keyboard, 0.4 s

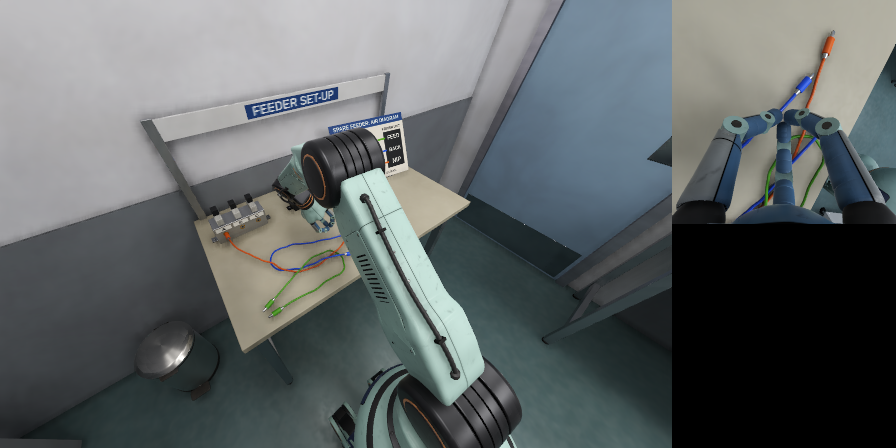R -32 607 591, 43 89 18, 58 -11 -81, 4, tips 0 -11 147, 7 4 147, -9 5 146. Base. Camera 682, 0 71 70, 100 0 0

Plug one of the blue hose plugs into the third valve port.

> a14 r3 s2 q5 j1 x4 thumb 0 5 -1 index -4 -2 -2 middle 5 -2 -1
